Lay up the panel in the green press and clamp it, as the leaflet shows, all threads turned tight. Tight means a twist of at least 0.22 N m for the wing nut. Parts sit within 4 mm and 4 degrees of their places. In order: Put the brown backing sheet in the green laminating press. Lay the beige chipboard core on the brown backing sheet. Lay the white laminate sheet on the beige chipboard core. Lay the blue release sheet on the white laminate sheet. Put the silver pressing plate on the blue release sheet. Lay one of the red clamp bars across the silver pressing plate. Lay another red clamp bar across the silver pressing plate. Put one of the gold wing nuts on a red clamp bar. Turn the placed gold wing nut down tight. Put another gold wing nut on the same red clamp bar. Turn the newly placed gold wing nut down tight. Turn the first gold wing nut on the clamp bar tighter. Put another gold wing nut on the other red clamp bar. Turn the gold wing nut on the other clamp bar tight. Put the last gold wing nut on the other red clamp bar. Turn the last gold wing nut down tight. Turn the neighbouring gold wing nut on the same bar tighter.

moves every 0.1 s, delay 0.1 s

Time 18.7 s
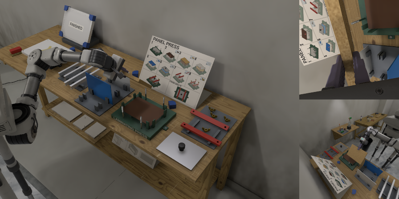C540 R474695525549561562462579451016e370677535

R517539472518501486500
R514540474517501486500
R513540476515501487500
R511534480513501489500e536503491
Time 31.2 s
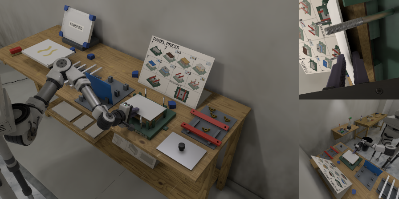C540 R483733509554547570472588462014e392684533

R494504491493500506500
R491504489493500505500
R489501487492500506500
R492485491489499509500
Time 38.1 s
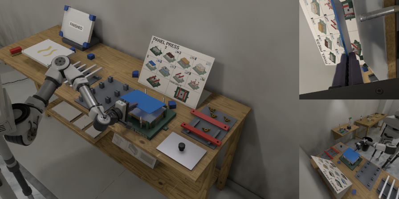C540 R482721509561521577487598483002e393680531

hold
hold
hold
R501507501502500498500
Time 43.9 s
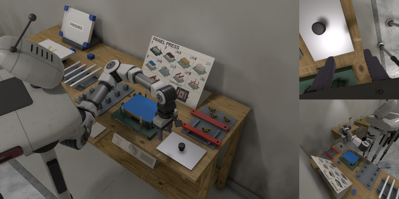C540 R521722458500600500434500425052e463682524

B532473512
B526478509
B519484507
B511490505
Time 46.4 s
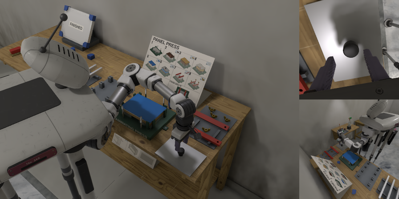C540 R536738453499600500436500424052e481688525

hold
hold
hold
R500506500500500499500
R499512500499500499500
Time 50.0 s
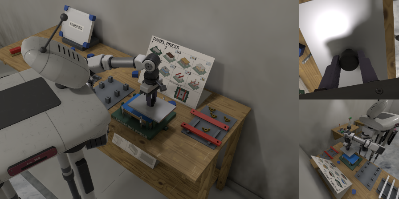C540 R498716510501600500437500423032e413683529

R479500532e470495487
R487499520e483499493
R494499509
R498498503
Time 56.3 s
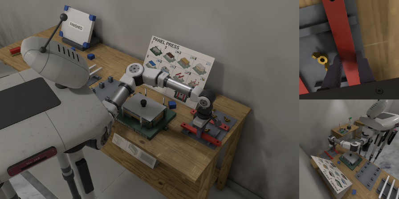C540 R562748482500600500438500421026e482687524

R498473502499498500500
R488456507500492499500
R477446514500485499500e473475504
R467446520500479500500e466486510
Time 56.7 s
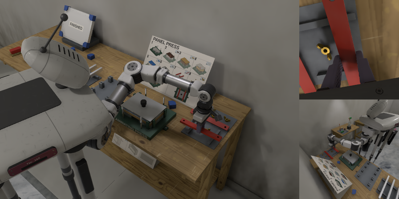C540 R559735484500600500445500417026e475679524

R459453524500475501500e458487511
R451470529500472501500e446486511
R445484533500470500500
R441495535500469500500
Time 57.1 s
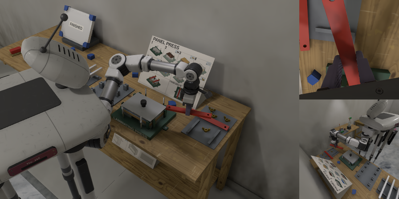C540 R540718495500600500481500402026e453674529

R441500535500468500500
R441502534500468501500
R441503535500469501500
R440503535500469500500
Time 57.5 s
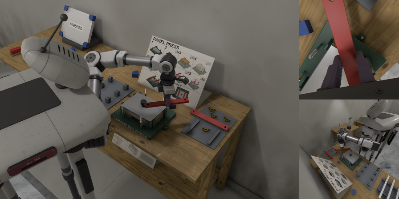C540 R511719512501600500534500406026e422673528

R441502534500469500500
R444501533500470501500
R450502530500473501500
R463502522500480500500
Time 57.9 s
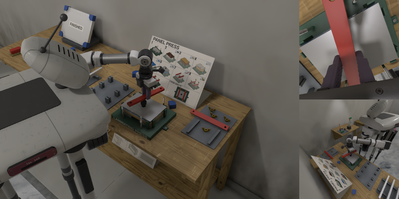C540 R487720526500600500571500430026e397675518

R476500514500488500500
R489499506500494500500
R497499502
hold
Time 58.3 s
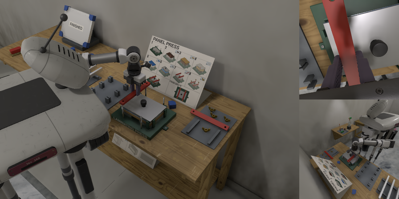C540 R480721530501600500579500438026e392675515

hold
R497502498499501501500
R495506497
R496508498499500500500
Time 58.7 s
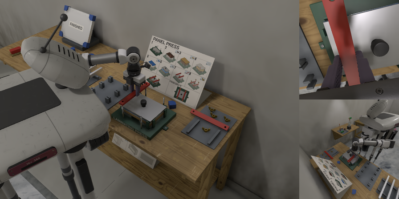C540 R479723529500600499578500438026e391676515

R498507499
R500507499
R500507500
R500509500
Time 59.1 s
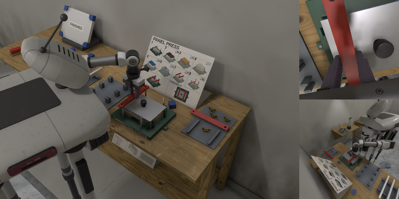C540 R479726529500600499578499438026e390678515

R500511500
R500511500
R500510500
R500507499
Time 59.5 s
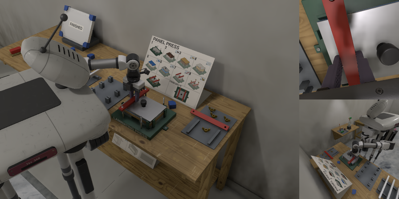C540 R479732529500600499578499438026e390680516

R500505499500500500514
hold
hold
hold
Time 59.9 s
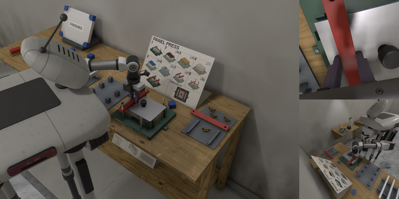C540 R479733529500600499578499438034e390680516

R499501501
hold
hold
hold
R500489500500500500503
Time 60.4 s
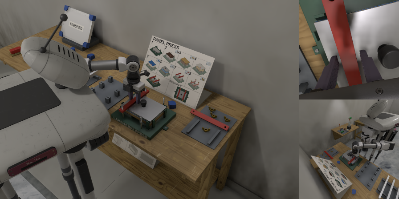C540 R479733529500600499578499438039e390681516

R501477500500501500500
R510469499501505500500
R522468496501510500500
R541480492500519500500
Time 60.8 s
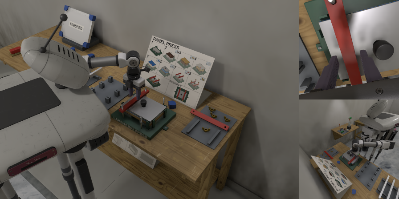C540 R482723528500600500575500434040e395675517

R557493489500526500500
R565500488500530500500
R565501487500530500500
R565501487500530500500
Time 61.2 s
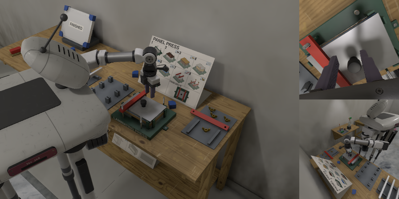C540 R506719524499600499544500410042e421675528

R565501487500530500500
R565501487500530499500
R565500487500531499500
R566500488501531499500
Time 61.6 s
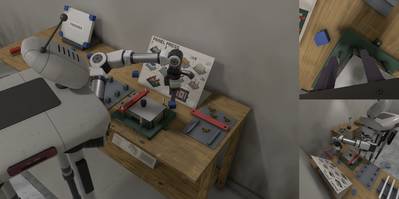C540 R538719517499600499494499400042e451677531

R565502488501530499500
R562509488500528499500
R557517490500526500500
R546529492500522500500
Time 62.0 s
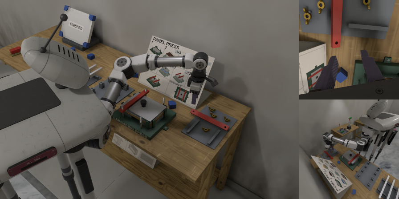C540 R562721513499600500457499410042e478682524

R534537494501516499500
R521532497501510499500
R512521499500506499500
R505510500
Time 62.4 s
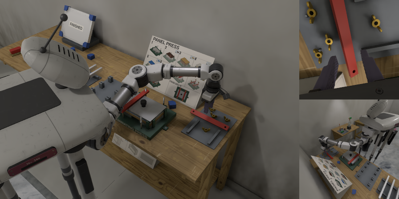C540 R576735510499600500438499422042e488689521

R502504500
hold
hold
R501508499500500500495
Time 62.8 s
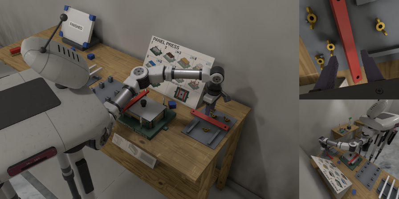C540 R576736510500600500438500422042e488690521

R503518497
R505527496
R505530496
R502525498
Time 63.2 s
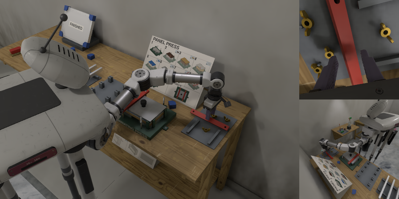C540 R578746509499600500438500422037e489695521

R500516499
R496508496
R494503492
R494500493
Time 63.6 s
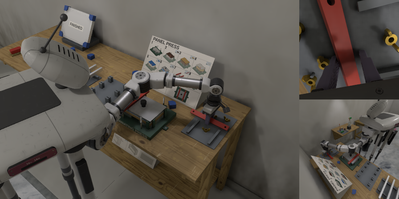C540 R577751507500600500438500422038e488697523

R496499494
R500499500
R504500505
R504500505
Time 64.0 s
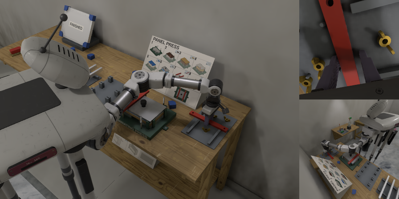C540 R577751507500600500438500422037e488697523

hold
hold
R500500500500500500479
hold
hold
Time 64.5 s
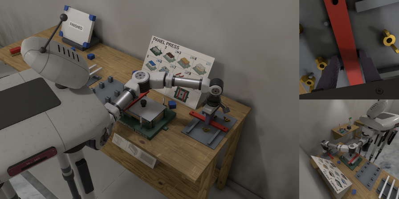C540 R577751507500600500438500422037e489697522

hold
hold
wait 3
R500488500
R498474500500501499500
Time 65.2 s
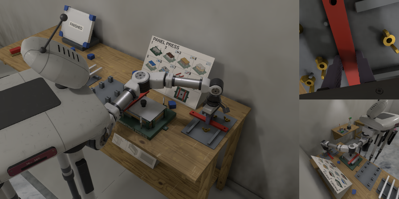C540 R577751507499600500438499422026e489696522

R488456500500508499500
R475443501500517500500
R465441501500523500500
R457448500500527501500
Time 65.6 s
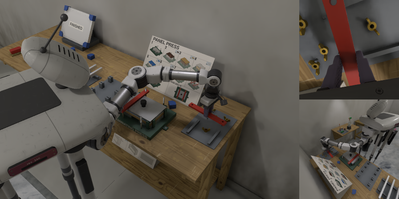C540 R570731508501600500425500434026e480686524

R447463501500532501500e458491516
R438478501499536501500e449501520
R433492501499538501500e439498518
R432500501499538500500e436500514
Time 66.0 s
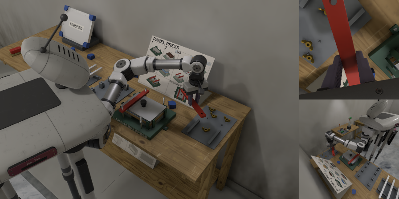C540 R546718508500600500402500478026e458684532

R431502501499538500500e432498508
R431503501500538501500e432498502
R435502500500536501500e435497496
R441502500499532501500e439499492
